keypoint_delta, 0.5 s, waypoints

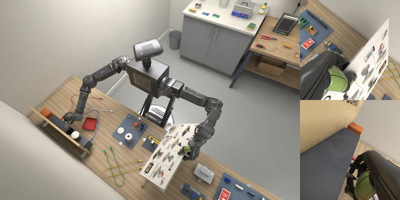R -781 1300 606, -32 95 -5, -83 -25 49, 1, tips 15 36 106, 19 58 107, 6 45 62, -11 44 55, -23 42 51. L 120 960 242, -67 72 19, -30 -50 81, 0, tips 22 -46 121, 23 -59 124, 6 -52 122, -10 -43 56, -22 -42 51. Base. Camera 1364, -5 85 53, 100 5 0

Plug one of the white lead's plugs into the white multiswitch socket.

R514507522503501491489496502t502494500i499507500m500498508r501497506l501497505 L501499500499500501499500501t497460467i496526486m498518488r500499500l501501501 B500500500
